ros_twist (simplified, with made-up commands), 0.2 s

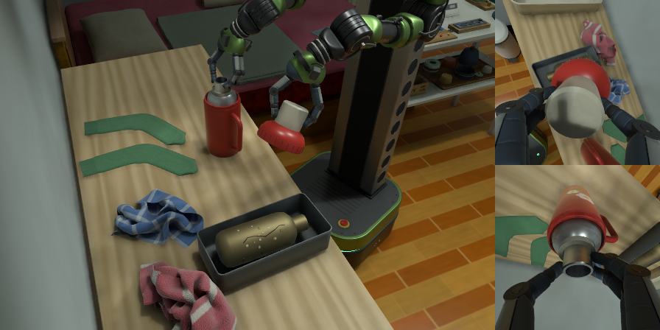R 567 -146 254, 47 8 -88, -16 99 0, 35, tips 0 -26 145, 12 27 146, -12 25 146. L 642 189 336, 50 11 -86, 63 -73 27, 57, tips 0 38 145, 12 -37 146, -12 -36 146. Base. Camera 1317 730 959, -52 -53 -67, -72 70 0

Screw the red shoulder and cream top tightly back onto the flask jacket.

right_twist: {linear: {x: 0.000, y: 0.002, z: -0.003}, angular: {x: 0.00, y: 0.00, z: 0.00}}
right_gripper: {position: 0.020}
right_thumb: {thumb_x: 0.000, thumb_y: 0.000, thumb_z: 0.000}
right_index: {index_x: 0.000, index_y: 0.000, index_z: 0.000}
right_middle: {middle_x: 0.000, middle_y: 0.000, middle_z: 0.000}
left_twist: {linear: {x: 0.000, y: 0.000, z: 0.000}, angular: {x: 0.00, y: 0.00, z: 0.00}}
left_gripper: {position: 0.042}
left_thumb: {thumb_x: 0.000, thumb_y: 0.000, thumb_z: 0.000}
left_index: {index_x: 0.000, index_y: 0.000, index_z: 0.000}
left_middle: {middle_x: 0.000, middle_y: 0.000, middle_z: 0.000}
cmd_vel: {linear: {x: 0.000, y: 0.000}, angular: {z: 0.00}}
